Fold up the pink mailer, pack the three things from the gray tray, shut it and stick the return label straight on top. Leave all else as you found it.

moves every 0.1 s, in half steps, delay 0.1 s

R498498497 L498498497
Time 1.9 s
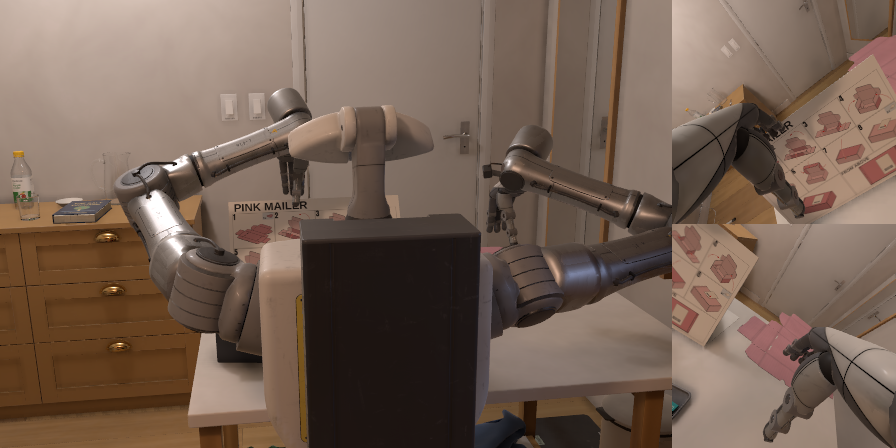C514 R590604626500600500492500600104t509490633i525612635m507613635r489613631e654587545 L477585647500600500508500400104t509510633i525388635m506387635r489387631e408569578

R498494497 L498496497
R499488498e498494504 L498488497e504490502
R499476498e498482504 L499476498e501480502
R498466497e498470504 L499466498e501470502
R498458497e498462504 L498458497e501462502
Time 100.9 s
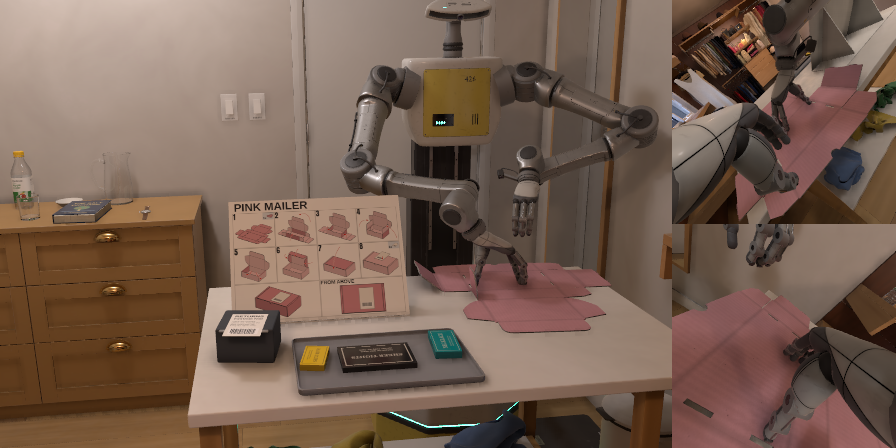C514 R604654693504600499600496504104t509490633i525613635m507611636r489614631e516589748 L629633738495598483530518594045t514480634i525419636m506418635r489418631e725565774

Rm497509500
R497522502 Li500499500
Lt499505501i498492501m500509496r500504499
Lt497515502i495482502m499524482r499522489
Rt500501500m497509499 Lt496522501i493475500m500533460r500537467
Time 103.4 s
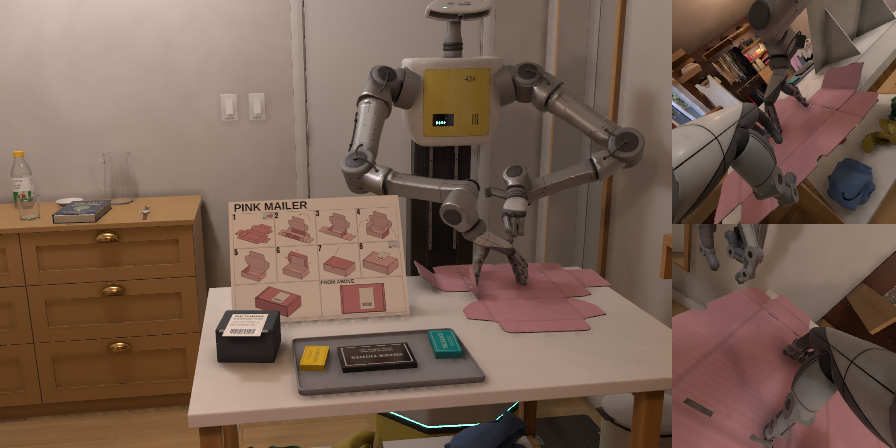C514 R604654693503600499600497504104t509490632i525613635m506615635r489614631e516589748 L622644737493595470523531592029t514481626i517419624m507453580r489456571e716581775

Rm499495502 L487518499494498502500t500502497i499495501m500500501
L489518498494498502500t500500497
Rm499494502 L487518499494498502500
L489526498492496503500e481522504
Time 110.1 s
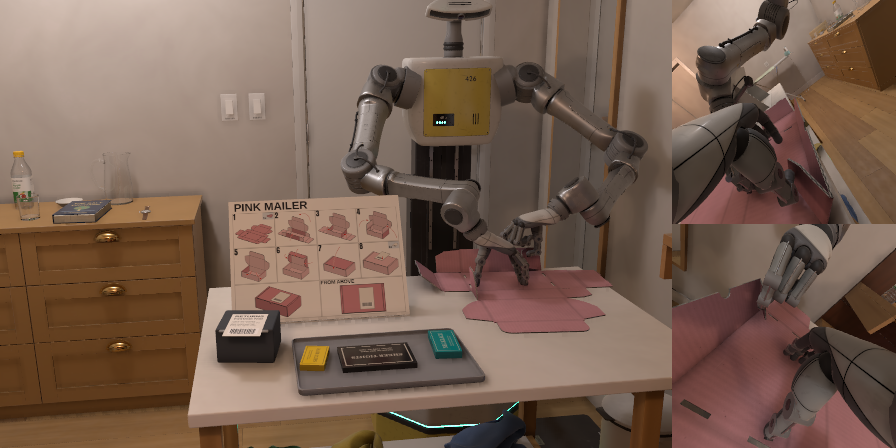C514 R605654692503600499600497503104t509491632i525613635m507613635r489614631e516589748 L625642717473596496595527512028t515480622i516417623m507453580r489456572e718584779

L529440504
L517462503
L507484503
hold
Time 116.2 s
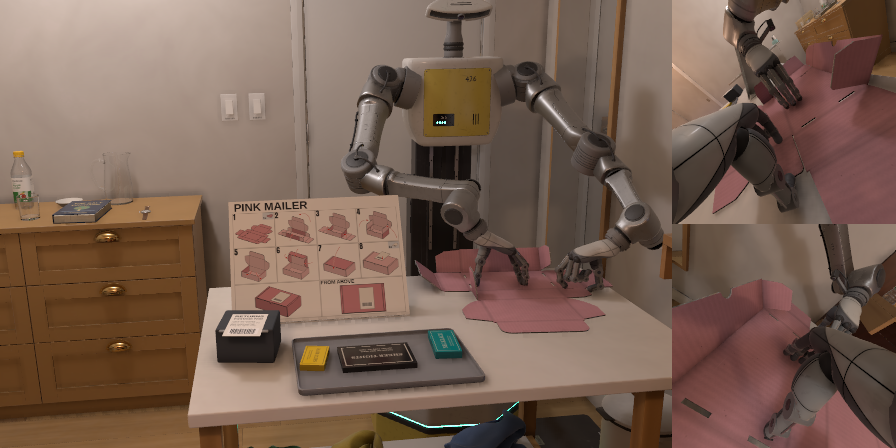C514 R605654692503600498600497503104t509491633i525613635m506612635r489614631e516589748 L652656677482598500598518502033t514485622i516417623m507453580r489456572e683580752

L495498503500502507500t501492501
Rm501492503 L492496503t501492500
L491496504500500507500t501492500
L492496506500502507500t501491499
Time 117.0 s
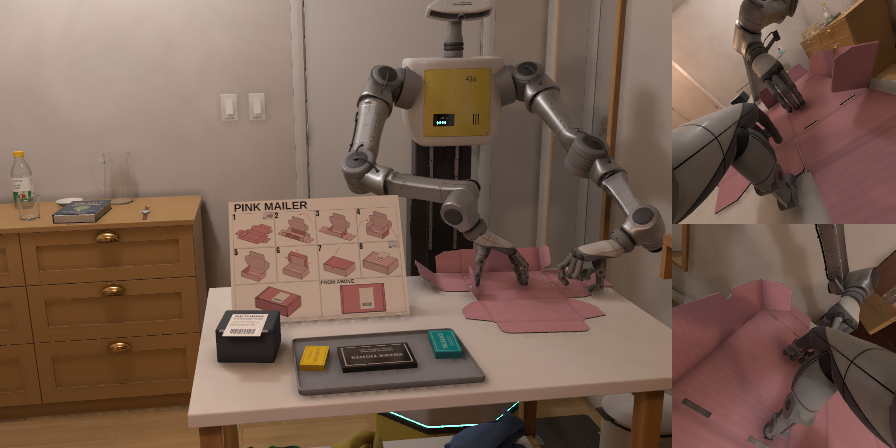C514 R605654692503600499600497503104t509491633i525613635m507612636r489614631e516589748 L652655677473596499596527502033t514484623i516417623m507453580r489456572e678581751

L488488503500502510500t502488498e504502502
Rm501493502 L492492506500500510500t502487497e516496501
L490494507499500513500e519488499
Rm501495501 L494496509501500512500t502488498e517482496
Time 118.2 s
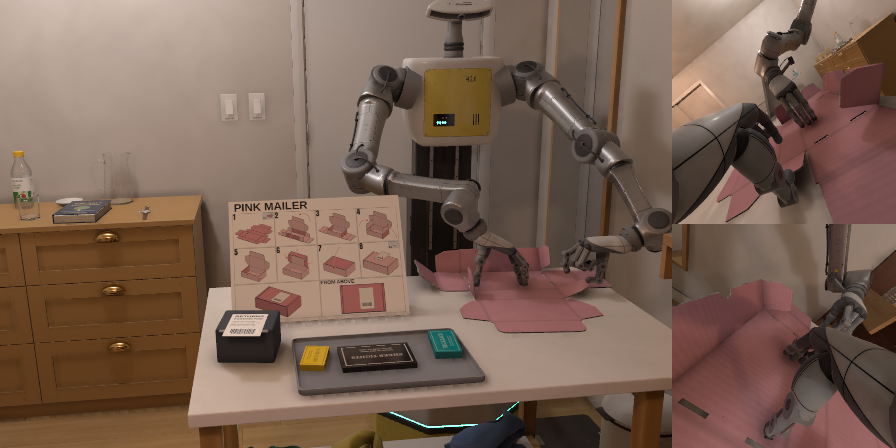C514 R605654692503600499600497503104t509492633i525613635m507611635r489614631e516589748 L651648677455589499589545502028t515480621i516417623m507453580r489456572e684574749

L451474507500502483500t501491501e534426482
Rm501500502 L446482506501502480500e514442488
L444494507502502479500t501494502e498462489
Rm501501502 L441504506502500482500t500498503e489478491
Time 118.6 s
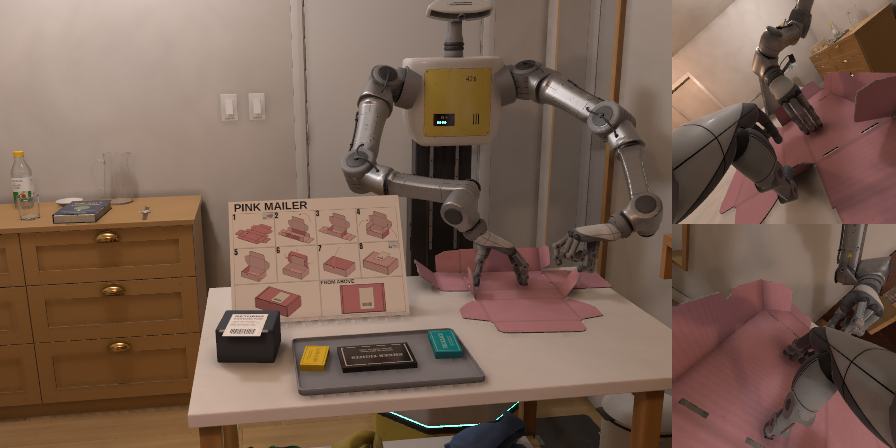C514 R605654692503600498600497503104t509492633i525613635m507611635r489614631e516589748 L645641677465594498594535502023t516474619i516417623m507453580r489456572e693556745

L435514508502500489500t499503503e481504494
L431526506502500499500t498509504
Rt500501500 L434540496501500509500t497513505
L440540483500500517500t498510503
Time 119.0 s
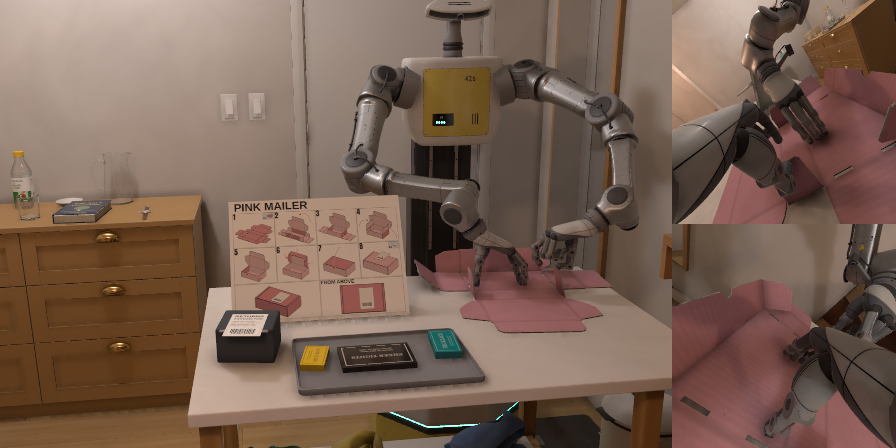C514 R604654692503600499600497503103t509493633i525613635m507612636r489614631e516589748 L631644677473596500596527502023t516474622i516417623m507453580r489456572e686557743

Rm501501501 L450546488499500513500t499508502
L459546497
L479512502
L501468502t500501500
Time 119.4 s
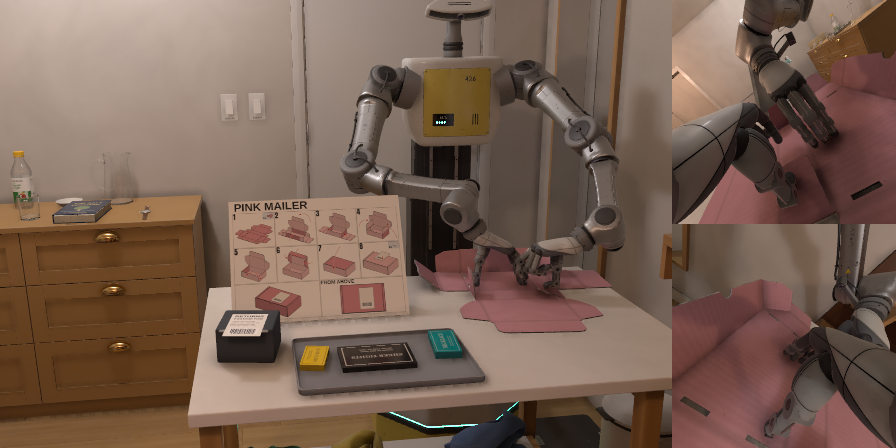C514 R604654692503600499600497503103t509493633i525613635m507612635r489614631e516589748 L621652674466594500594534501032t514483624i516417623m507453580r489456572e675570744

L523440501
L530432501t500500499
Rm500501501 L530440501t500498499
L524454500501500502500t501497499
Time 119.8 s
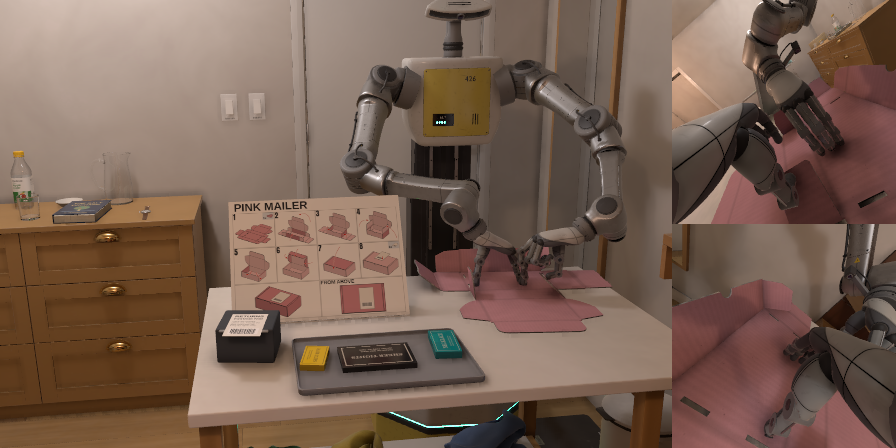C514 R604654692503600499600497503103t509493633i525613635m507612635r489614631e516589748 L625642674467594499594533502032t514484624i516417623m507453580r489456572e684559743

L516476501
Rm500502501 Lt500499499
L503498501
hold
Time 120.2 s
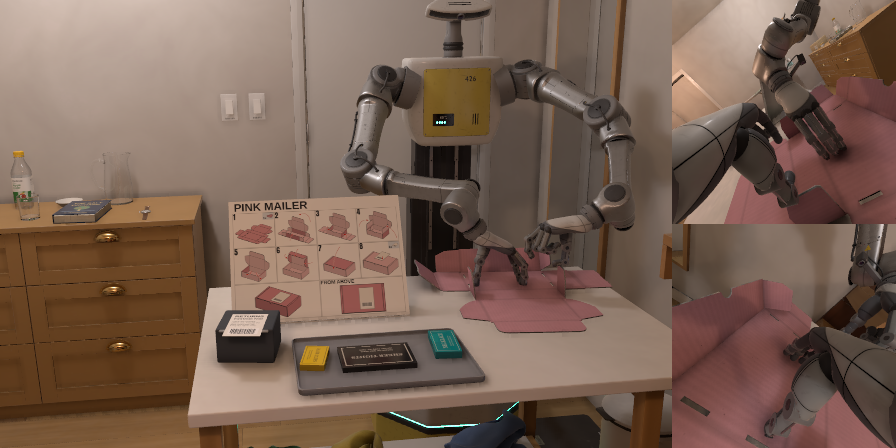C514 R604654692502600499600498503103t509493633i525613635m507612635r489614631e516589748 L628636674466594499594534502030t514481623i516417623m507453580r489456572e688554743

hold
hold
hold
L501500502
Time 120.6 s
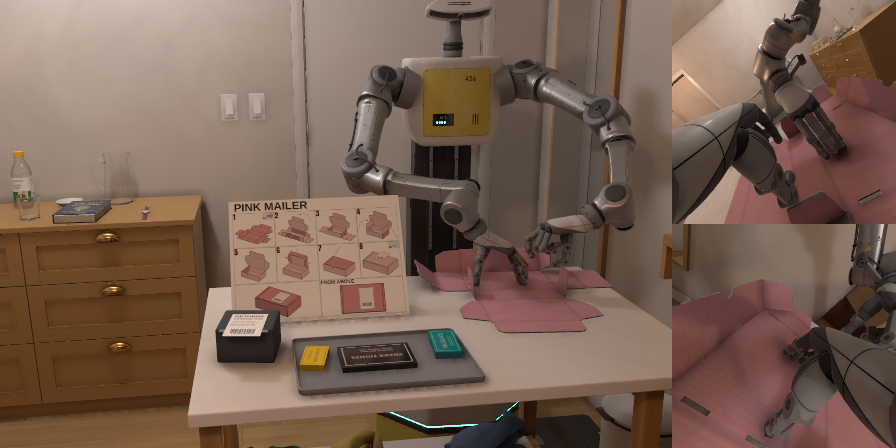C514 R604654692502600499600498504103t509493633i525613635m506612635r489614631e516589748 L628636674466594500594534502030t514481622i516417623m507453580r489456572e688554743

hold
Rm500503501
L501500502
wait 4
L518488512499500496500
L540478526500502493500
L566484540500502490500e556452515
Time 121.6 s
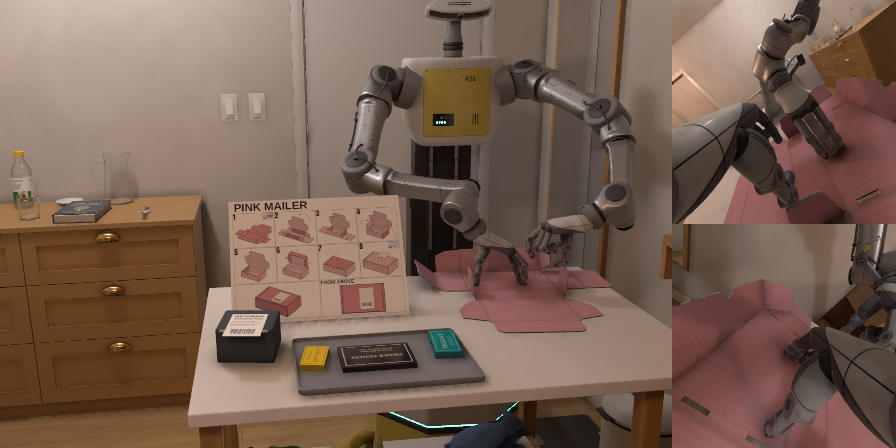C514 R604654692502600499600498504103t509493633i525613635m506612635r489614631e516589748 L631635676468595499595532502030t514481622i516417623m507453580r489456572e693549744

Rm501503501 L582504548500502490500e556460522
L590520550500500490500e556480525
Rm501504501 L590532550500502490500
L587540549502502492500
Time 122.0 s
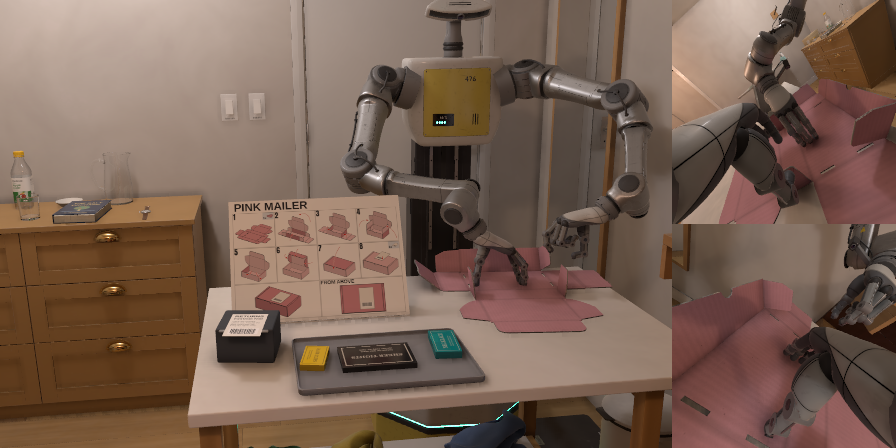C514 R604654692502600499600498503103t509493633i525613635m507612635r489614631e516589748 L648636685475597499597525501030t514481622i516417623m507453580r489456572e706543750

L584544549502502492500
L583546547502500492500
L580548547503502493500
L569548540501502494500
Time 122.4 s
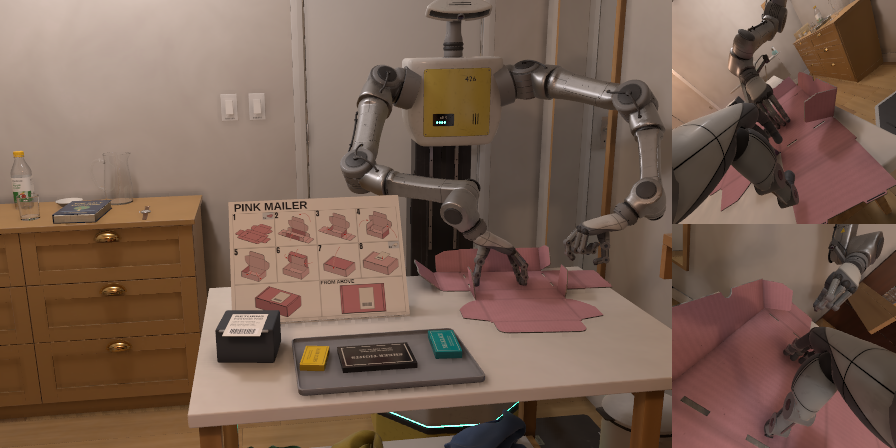C514 R604654692502600499600498503103t509493633i525613635m507612635r489614631e516589748 L663644694480598499598520500030t514481622i516417623m507453580r489456572e713545755

L550548531
L522544519501500497500
L500536507
Rm500505501 L486522500
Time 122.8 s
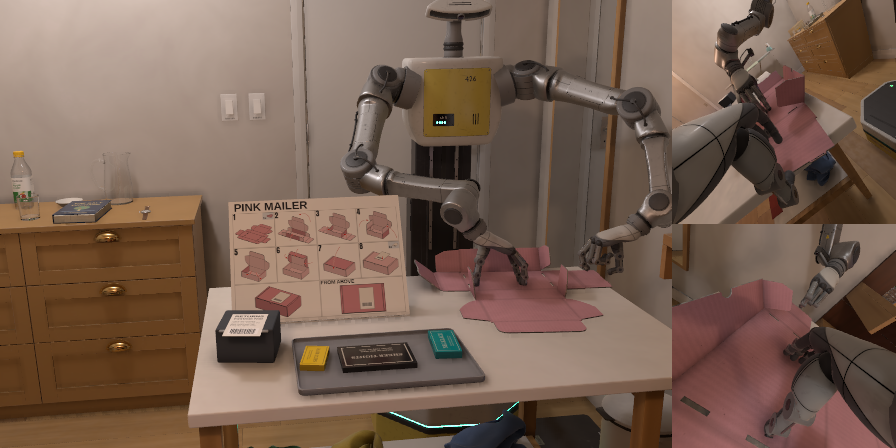C514 R604654692502600499600498503103t509493633i525613635m507612635r489614631e516589748 L674654701482598500598518500030t514481622i516417623m507453580r489456572e716550759

L483510500
L480502499
L481500501
L487498502
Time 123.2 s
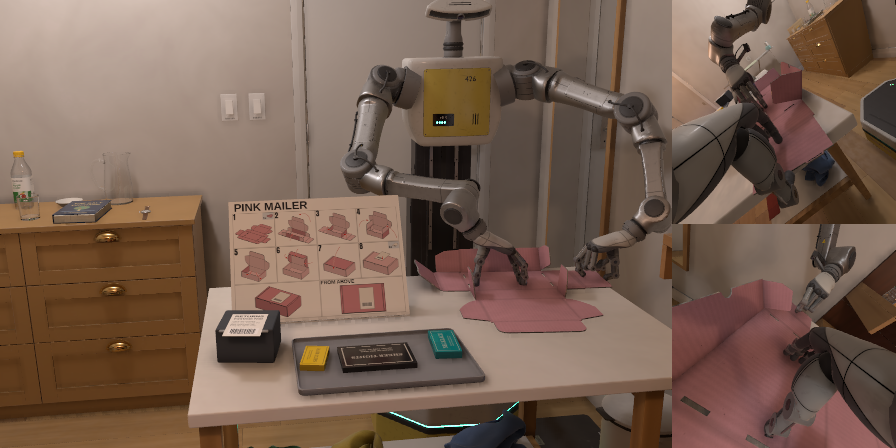C514 R604654692503600499600497503103t509493633i525613635m507612635r489614631e516589748 L671657701482598500598518500030t514481622i516417623m507453580r489456572e715553758

L493498500t500497500
hold
Rm500506501 L497496499501500504500t501495500
Lt501494500
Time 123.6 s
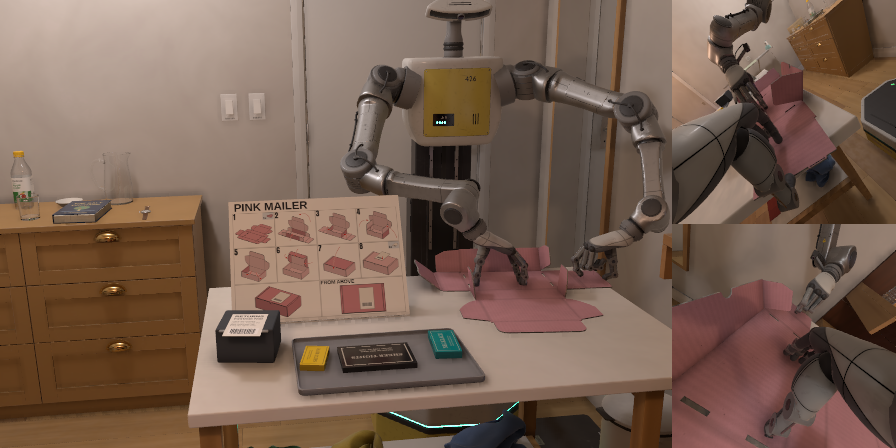C514 R604654692503600499600497503103t509493633i525613635m507612635r489614631e516589748 L670657701482598500598518500033t514485622i516417623m507453580r489456572e715553758

L498496501499500506500t501493500
L497494499499500506500e496502498
Rm500506500 L497494499500500507500t501492499
L496494501502500506500
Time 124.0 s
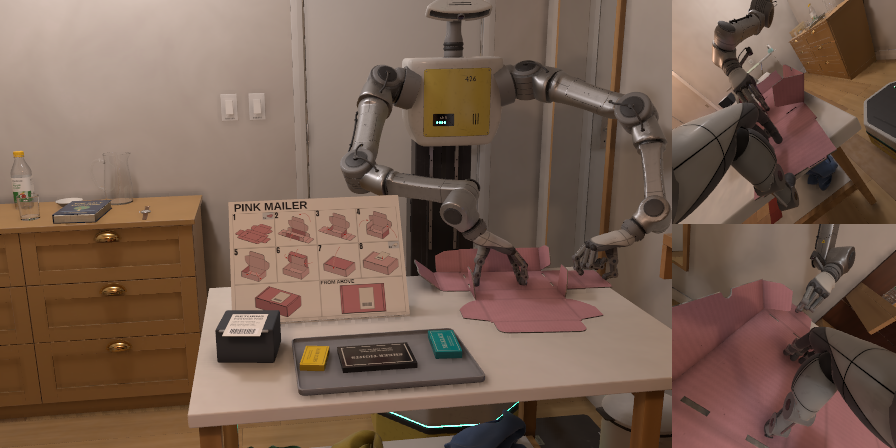C514 R604654692503600499600497503103t509493633i525613635m507612636r489614631e516589748 L670656701479598499598521500032t514484623i516417623m507453580r489456572e715553759

L496496501500500507500t501492499
Rm500507500 L496494501500500507500t501492499
L496494501501500509500t501491499
L497494499501500509500
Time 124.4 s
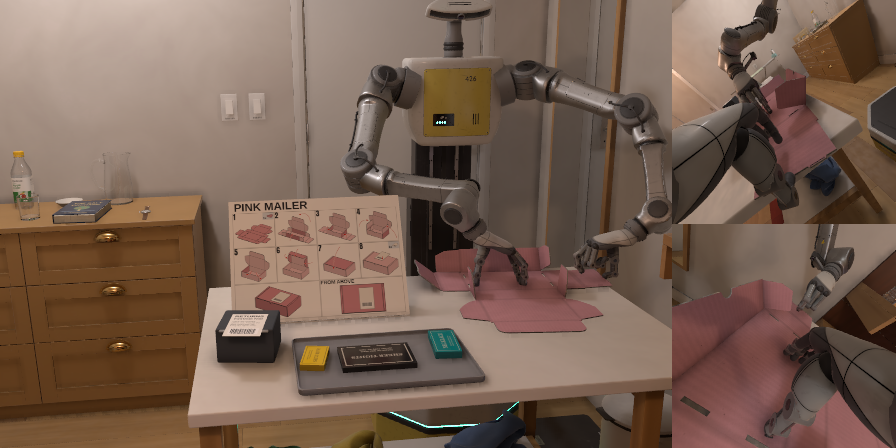C514 R604654692503600499600497503103t509493633i525613635m507612635r489614631e516589748 L670655701475597500597525500032t514483622i516417623m507453580r489456572e715554759

L496496501500500507500
L496494501498500508500t502491499
L496494501500500510500
L496492501501500512500
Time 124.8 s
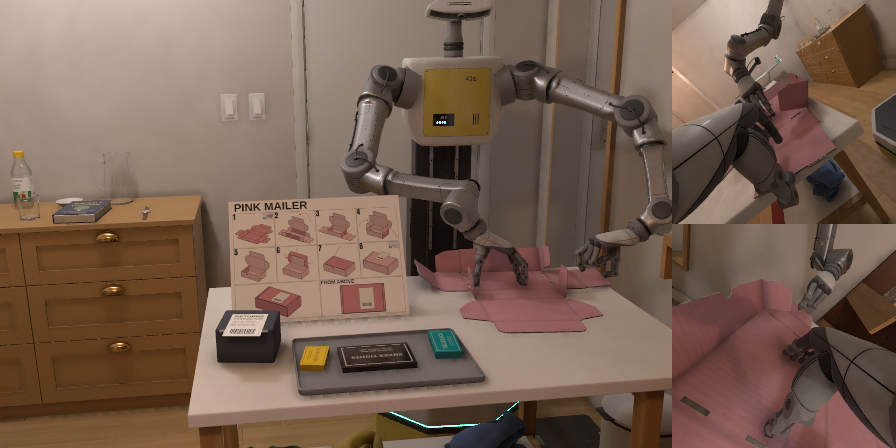C514 R604654692503600499600498503103t509493633i525613635m507612635r489614631e516589748 L671654701470595500595530500031t514482622i516417623m507453580r489456572e716555760

L496492501501502512500
L496492501501502512500
Rm500508500 L496492501502500513500
L494488502500500514500
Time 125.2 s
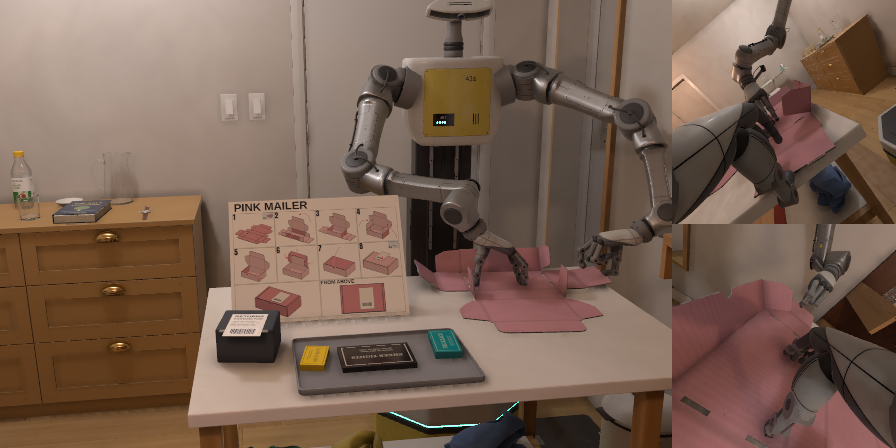C514 R604654692503600499600498503103t509493633i525613635m507612635r489614631e516589748 L671652701462592500592538500029t515481622i516417623m507453580r489456572e715559761

L491484501500500514500
L486474500501500512500
L478468500
L470468502501500497500
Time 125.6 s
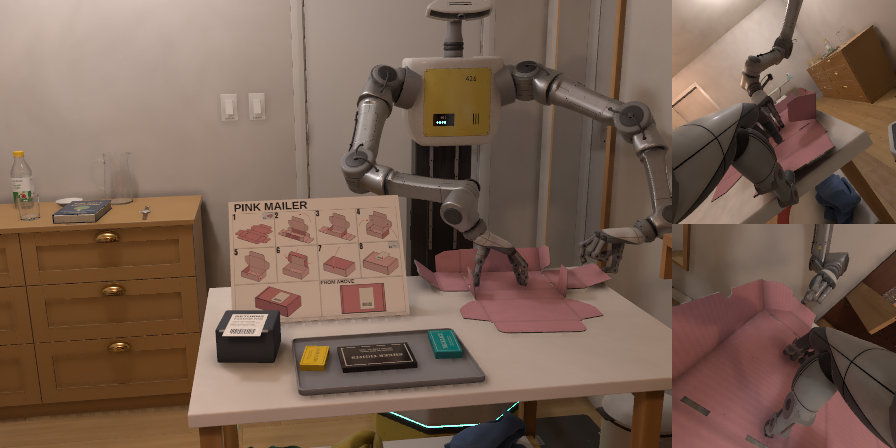C514 R604654692503600499600498503103t509493633i525613635m507612635r489614631e516589748 L670648701455589500589545500029t515481622i516417623m507453580r489456572e717558762

L461474503501500487500
L455478502499500481500
L450484501500502478500
L443492502500502476500
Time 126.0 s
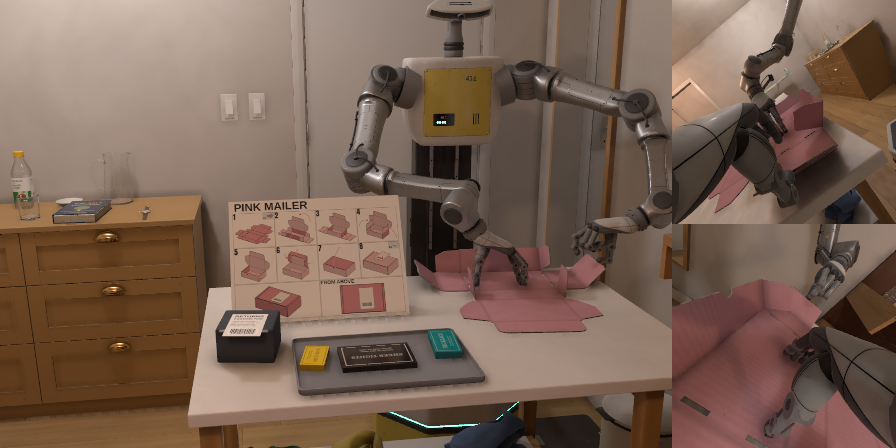C514 R604654692503600498600498504103t509493633i525613635m507612635r489614631e516589748 L664642701464593499593536500028t515479621i516417623m507453580r489456572e719547760

L440496500500500476500t501496501e474456469
L440496500500500478500t500499500
L442494501501500480500
L471476500500500486500t500500501
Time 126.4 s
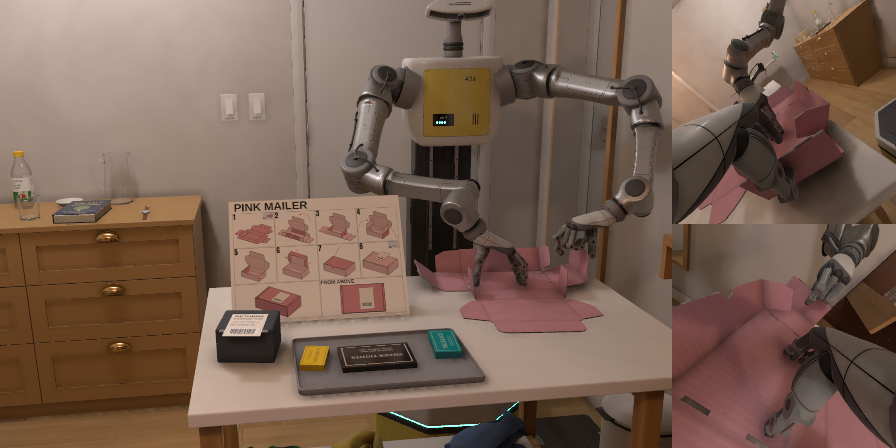C514 R604654692502600499600498504103t509494633i525613635m507613635r489614631e516589748 L653642701480598500598520500026t515477622i516417623m507453580r489456572e713539754

L510456500499500491500
L562456501499498496500t500499500
L594470503501498497500t500500499
L612480504502498499500t500501499e541496535
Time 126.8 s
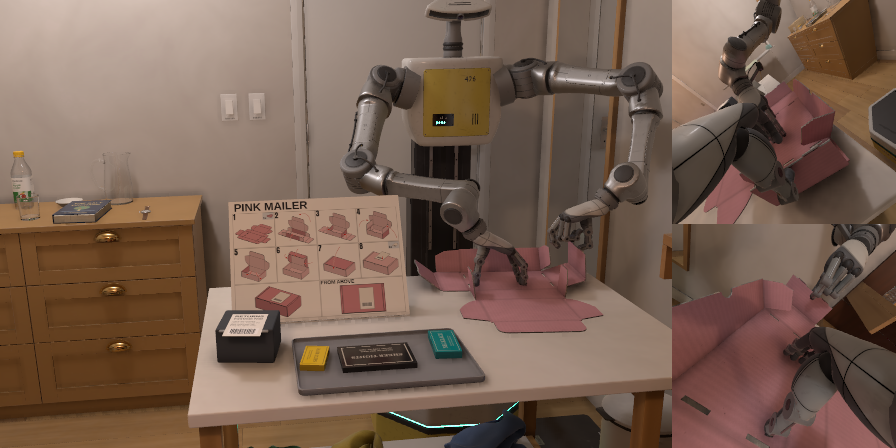C514 R604654692502600499600498504103t509494633i525613635m507613635r489614631e516589748 L656635701487599499599513500027t515478623i516417623m507453580r489456572e716532756

L613482502501498497500t500503500e539500536
L613482502e535504534
L608482501501498497500e530506530
L589486502502498496500t500501500e522508521
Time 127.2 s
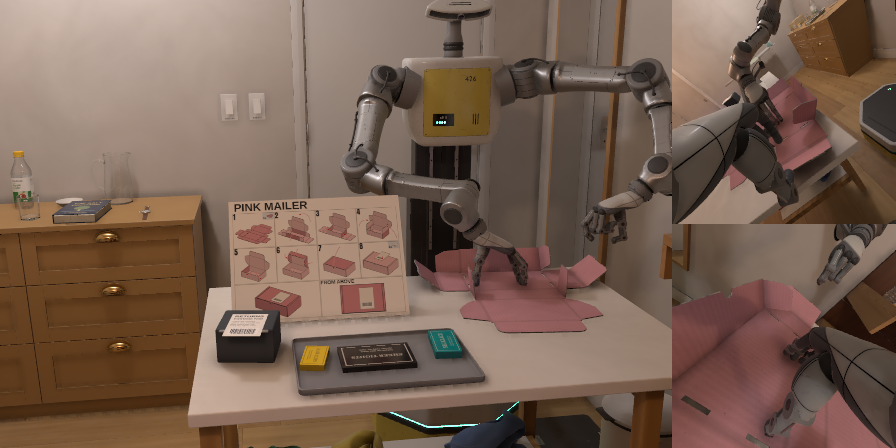C514 R604654692502600499600498504103t509494633i525613635m507613635r489614631e516589748 L679631702488599499599512502029t515480622i516417623m507453580r489456572e724530764

L567490502e513508513
L536494500e503502501
L512498499
Rm499508499
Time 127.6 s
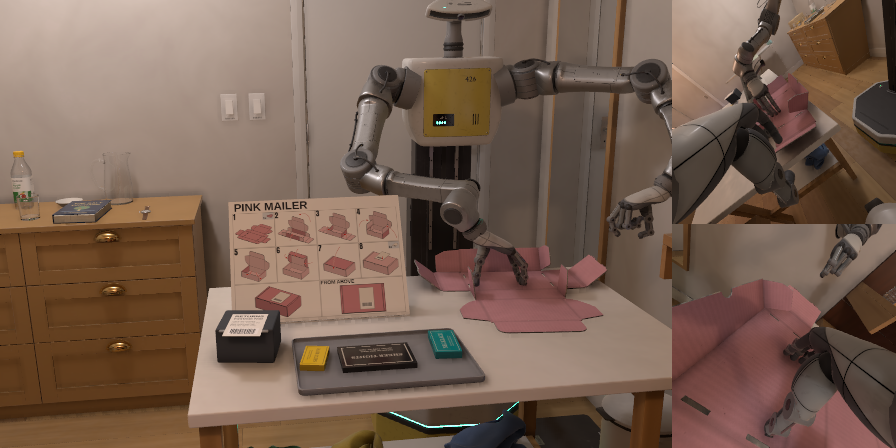C514 R604654692502600499600498504103t509494633i525613635m507613635r489614631e516589748 L694629702489599500599511503029t515481622i516417623m507453580r489456572e728531768

hold
hold
Rm500505500
L496498501
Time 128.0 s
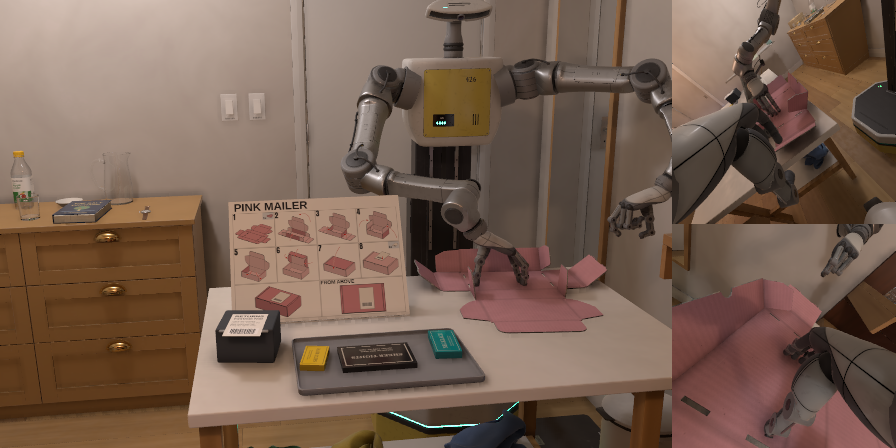C514 R604654692502600499600498504104t509493633i525613635m506615634r489614631e516589748 L694629702489599500599511503029t515481622i516417623m507453580r489456572e728531768

Rm500504501
hold
Rm500503501 L499500498
Rm500503501
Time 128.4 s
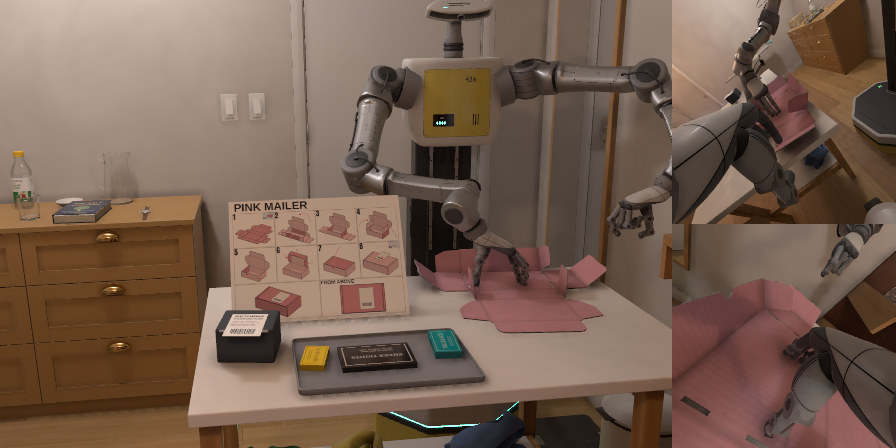C514 R604654692502600499600498504104t509493633i525613635m506615634r489614631e516589748 L694629703489599500599511503029t515481622i516417623m507453580r489456572e728530768

Rm500502501 L497500499
Rm500502502
Rm500501502
hold
R495522506
